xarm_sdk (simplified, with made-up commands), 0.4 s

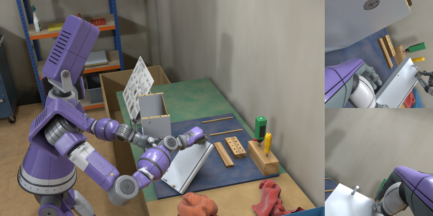R 612 -54 1031, 58 31 -75, 71 25 65, 0, tips 15 39 124, 16 56 125, 7 44 63, -10 42 56. L 444 18 965, 47 -88 -4, -73 -41 54, 44, tips 15 -18 124, 21 -77 126, 4 -76 125, -13 -77 121. Base. Camera 210 -1397 1999, 14 86 -49, 98 -20 -6
right.set_servo_cartesian([612.2, -54.4, 1030.8, 138.9, -4.5, 113.0])
right.set_gripper_position(0)
right.move_thumb(15.1, 38.5, 124.4)
right.move_index(16.1, 55.7, 125.1)
right.move_middle(6.7, 44.3, 63.3)
right.move_ring(-9.9, 42.2, 56.1)
left.set_servo_cartesian([444.0, 18.1, 965.2, 93.9, -56.9, 24.6])
left.set_gripper_position(386)
left.move_thumb(15.1, -17.7, 124.2)
left.move_index(21.4, -76.5, 125.5)
left.move_middle(4.2, -76.2, 125.4)
left.move_ring(-12.8, -77.1, 121.5)
base.move(0.0, 0.0, 0.0)

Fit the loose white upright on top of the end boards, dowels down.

right.set_servo_cartesian([573.9, -72.8, 1067.4, 125.3, -6.0, 115.2])
right.move_thumb(17.0, 55.6, 118.0)
right.move_index(18.9, 39.2, 118.3)
right.move_middle(6.7, 44.3, 63.2)
right.move_ring(-9.9, 42.2, 56.0)
left.set_servo_cartesian([443.8, 18.1, 965.2, 94.0, -57.0, 24.6])
left.set_gripper_position(387)
left.move_thumb(15.2, -17.7, 124.2)
left.move_index(21.3, -76.6, 125.5)
left.move_middle(4.4, -76.4, 125.4)
left.move_ring(-12.7, -77.1, 121.4)
base.move(-0.1, 0.1, 0.0)
